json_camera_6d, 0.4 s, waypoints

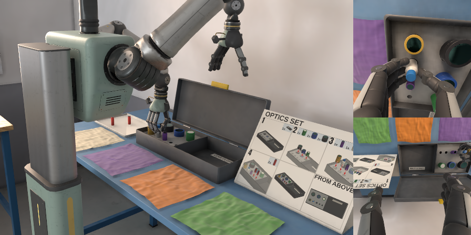R 200 -184 1388, -2 95 30, -69 -23 69, 126, tips 0 -75 145, 23 74 147, 0 74 147, -23 74 147. L -81 53 1686, -6 96 26, 76 -13 64, 22, tips 0 19 145, 23 -14 145, 0 -20 147, -23 -16 145. Base. Camera 647, 2 -95 -30
{"right": {"position": [0.200, -0.184, 1.388], "rotation": [-0.725, 0.191, -0.662, -0.689, -0.234, 0.686], "gripper": 0.126, "thumb": [0.000, -0.075, 0.145], "index": [0.023, 0.074, 0.147], "middle": [0.000, 0.074, 0.147], "ring": [-0.023, 0.074, 0.147]}, "left": {"position": [-0.081, 0.053, 1.686], "rotation": [-0.651, -0.238, 0.720, 0.756, -0.126, 0.642], "gripper": 0.022, "thumb": [0.000, 0.019, 0.145], "index": [0.023, -0.014, 0.145], "middle": [0.000, -0.020, 0.147], "ring": [-0.023, -0.016, 0.145]}, "base": [0.000, 0.000, 0.000]}

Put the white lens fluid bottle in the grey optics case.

{"right": {"position": [0.200, -0.184, 1.388], "rotation": [-0.725, 0.192, -0.662, -0.689, -0.233, 0.687], "gripper": 0.126, "thumb": [0.000, -0.075, 0.145], "index": [0.023, 0.074, 0.147], "middle": [0.000, 0.074, 0.147], "ring": [-0.023, 0.074, 0.147]}, "left": {"position": [-0.082, 0.061, 1.689], "rotation": [-0.651, -0.239, 0.720, 0.756, -0.126, 0.642], "gripper": 0.007, "thumb": [0.000, 0.015, 0.144], "index": [0.023, -0.014, 0.145], "middle": [0.000, -0.012, 0.145], "ring": [-0.023, -0.016, 0.145]}, "base": [0.000, 0.000, 0.000]}
